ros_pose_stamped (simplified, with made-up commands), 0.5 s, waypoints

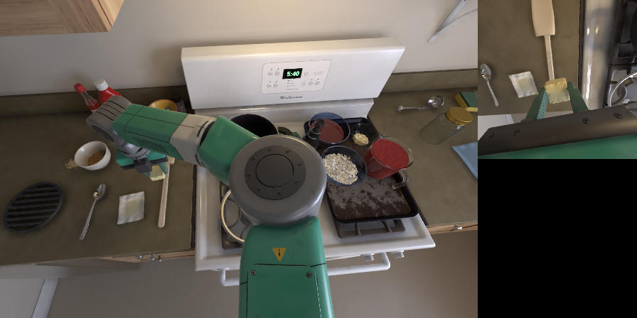R 551 216 1072, 0 1 -100, 16 -99 -1, 38. Base. Head -5 60. Camera 267 -5 1597, 50 -4 -86, -8 -100 0
pose: {position: {x: 0.5506, y: 0.2159, z: 1.0720}, orientation: {x: -0.997, y: -0.080, z: -0.002, w: 0.003}}
gripper: {position: 0.0379}
base: {forward: 0.0000, left: 0.0000, turn_left: 0.000}
head: {pan: -0.080, tilt: 1.043}

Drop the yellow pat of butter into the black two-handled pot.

pose: {position: {x: 0.5962, y: 0.0991, z: 1.1060}, orientation: {x: -0.997, y: -0.079, z: -0.001, w: 0.002}}
gripper: {position: 0.0366}
